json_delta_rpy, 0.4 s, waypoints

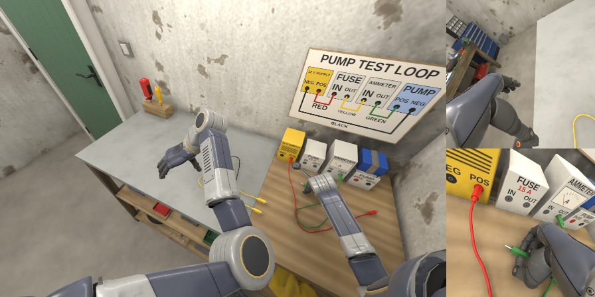R 508 -410 -4, 11 8 -99, 61 -79 0, 2, tips 17 34 105, 19 58 106, 6 44 74, -10 40 66, -21 39 59. L 499 113 196, 0 -1 -100, -3 -100 1, 96, tips 15 12 123, 21 -106 124, 4 -106 125, -13 -107 122, -28 -104 102. Base. Camera 114 -7 687, 70 -4 -72, -6 -100 0

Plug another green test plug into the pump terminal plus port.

{"right": {"position": {"x": -0.1, "y": -0.2, "z": -0.6}, "rotation": {"roll": 0.2, "pitch": 0.3, "yaw": -0.4}, "grip": 0.00, "thumb": {"thumb_x": 3.2, "thumb_y": 22.3, "thumb_z": -12.7}, "index": {"index_x": 4.1, "index_y": -20.6, "index_z": -12.5}, "middle": {"middle_x": 0.1, "middle_y": 0.1, "middle_z": -5.3}, "ring": {"ring_x": 0.0, "ring_y": 0.0, "ring_z": -4.6}, "little": {"little_x": 1.1, "little_y": 1.0, "little_z": -4.3}}, "left": {"position": {"x": 0.2, "y": 0.2, "z": 0.1}, "rotation": {"roll": -0.1, "pitch": -0.1, "yaw": 0.0}}, "base": {"forward": 0.1, "left": -0.4, "turn_left": 0.0}}
